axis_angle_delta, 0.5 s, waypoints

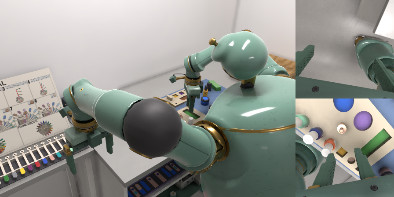R 418 -109 119, -1 1 -100, 80 -60 -1, 37. L 328 437 217, 0 0 -100, 0 -100 0, 110. Base. Camera -184 672 745, 64 -56 -52, -66 -75 0

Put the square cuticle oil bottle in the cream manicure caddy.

right position: 5.8 -13.0 0.6; rotation: -0.01 -0.01 1.00 33.8
left position: 0.0 0.0 0.0; rotation: 0.99 0.13 0.03 0.1
base: 0.0 0.0 0.0
